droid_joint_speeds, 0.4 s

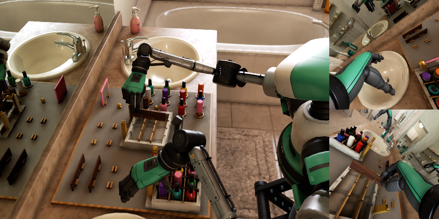R joints 78 35 -39 53 102 -91 -71, 627 -220 133, 6 25 -97, 12 96 26, 0, tips 15 42 124, 24 54 125, 6 55 125, -10 42 56, -22 42 51. L joints 103 59 -74 118 66 -92 65, 517 200 206, 0 0 -100, -98 -17 0, 96, tips 15 12 123, 21 -106 124, 4 -106 125, -13 -107 122, -28 -104 102. Torso joints 211. Base. Camera 393 776 972, 10 -76 -64, -99 -12 -1

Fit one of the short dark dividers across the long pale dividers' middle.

[-0.02, -0.07, 0.00, -0.19, 0.00, -0.07, -0.25, 1.00, 0.000, 0.000, 0.000, 0.000, 0.000, 0.000, 0.000, 0.000, 0.000, 0.000, 0.000, 0.000, 0.000, 0.000, 0.000, 0.00, 0.00, 0.00, 0.00, 0.00, 0.00, 0.00, 0.00, 0.000, 0.000, 0.000, 0.000, 0.000, 0.000, 0.000, 0.000, 0.000, 0.000, 0.000, 0.000, 0.000, 0.000, 0.000, 0.000, 0.000, 0.000, 0.000]
